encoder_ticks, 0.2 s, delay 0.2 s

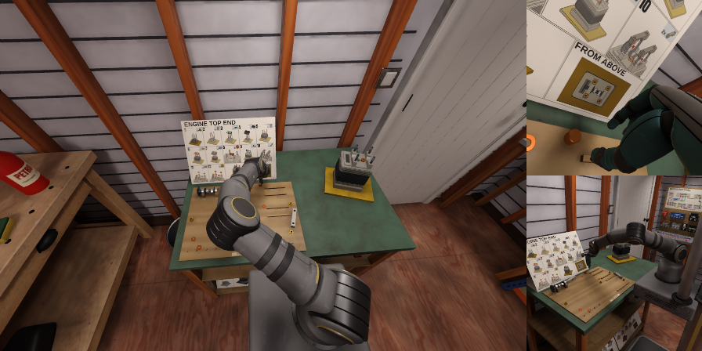R joints -62 65 -59 92 44 27 28, 576 115 67, -1 -1 -100, 87 -49 0, 17, tips 13 19 105, 13 60 106, 6 37 62. Torso joints 577. Base. Camera 17 155 745, 65 -4 -76, -6 -100 0
1341,2793,1375,3091,2547,2353,2363,17,13,19,105,13,60,106,6,37,62,577,0,0,2048

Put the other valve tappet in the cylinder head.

1349,2824,1381,3057,2550,2358,2385,16,13,19,105,13,60,106,6,37,62,576,0,0,2048
